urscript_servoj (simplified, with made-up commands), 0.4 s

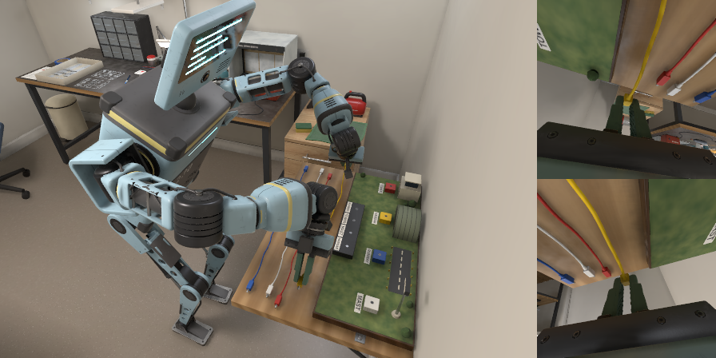R joints 134 23 -114 84 -94 103 -30, 569 -245 69, 1 -58 -81, 100 -4 4, 12. L joints 138 24 -122 84 -91 98 -31, 577 278 70, -1 58 -81, -100 -8 -5, 12. Torso joints 371. Base. Camera 690 -740 792, -30 72 -62, 93 37 -2
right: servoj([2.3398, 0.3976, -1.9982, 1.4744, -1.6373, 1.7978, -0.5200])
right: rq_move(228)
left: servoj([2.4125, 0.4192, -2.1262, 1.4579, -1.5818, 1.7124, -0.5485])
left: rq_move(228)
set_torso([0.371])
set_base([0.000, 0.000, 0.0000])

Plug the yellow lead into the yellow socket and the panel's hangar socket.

right: servoj([2.3889, 0.5493, -1.8428, 1.5125, -1.5019, 1.6347, -0.4378])
right: rq_move(255)
left: servoj([2.4417, 0.5336, -1.9551, 1.4066, -1.4542, 1.5675, -0.5265])
left: rq_move(255)
